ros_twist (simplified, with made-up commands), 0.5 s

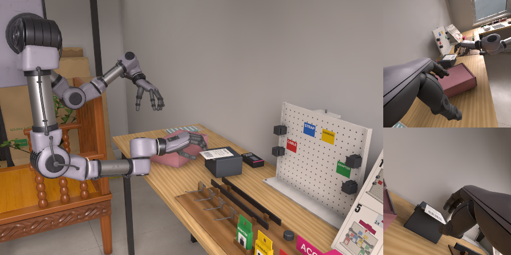R 535 -302 99, 72 -26 -64, 60 -22 77, 36, tips 15 21 124, 23 72 125, 5 72 125, -13 73 121, -33 73 109. L 538 70 190, -21 -26 -94, -39 91 -17, 90, tips 15 6 124, 25 -96 127, 5 -100 125, -16 -100 122, -39 -98 105. Base. Camera -215 -1241 588, 58 75 -31, 79 -61 0

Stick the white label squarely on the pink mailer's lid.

right_twist: {linear: {x: -0.009, y: 0.013, z: -0.027}, angular: {x: -0.01, y: -0.01, z: 0.04}}
right_gripper: {position: 0.036}
right_thumb: {thumb_x: 0.000, thumb_y: 0.000, thumb_z: 0.000}
right_index: {index_x: 0.000, index_y: 0.000, index_z: 0.000}
right_middle: {middle_x: 0.000, middle_y: 0.000, middle_z: 0.000}
right_ring: {ring_x: 0.000, ring_y: 0.000, ring_z: 0.000}
right_little: {little_x: 0.000, little_y: 0.000, little_z: 0.000}
left_twist: {linear: {x: 0.000, y: 0.000, z: 0.000}, angular: {x: 0.00, y: 0.00, z: 0.00}}
left_gripper: {position: 0.090}
left_thumb: {thumb_x: 0.000, thumb_y: 0.000, thumb_z: 0.000}
left_index: {index_x: 0.000, index_y: 0.000, index_z: 0.000}
left_middle: {middle_x: 0.000, middle_y: 0.000, middle_z: 0.000}
left_ring: {ring_x: 0.000, ring_y: 0.000, ring_z: 0.000}
left_little: {little_x: 0.000, little_y: 0.000, little_z: 0.000}
cmd_vel: {linear: {x: 0.000, y: 0.000}, angular: {z: 0.000}}
